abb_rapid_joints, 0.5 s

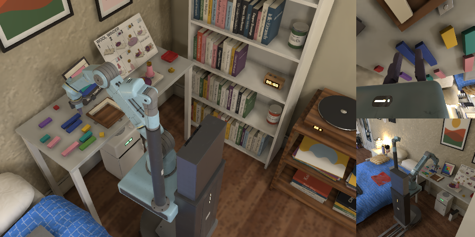R joints 6 43 7 89 -22 57 -78, 629 -18 66, 0 0 -100, -92 40 0, 29. Torso joints 513. Base. Camera -537 758 1393, 37 -57 -73, -84 -54 -1
MoveAbsJ [6.5,42.9,7.5,89.3,-21.9,56.5,-77.8], vmax, fine, tool0;
g_MoveTo 29.2;
Set_torso [513.2];
Set_base [0.0,0.0,0.0];

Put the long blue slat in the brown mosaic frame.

MoveAbsJ [4.1,48.6,12.1,82.0,-27.5,59.0,-90.9], vmax, fine, tool0;
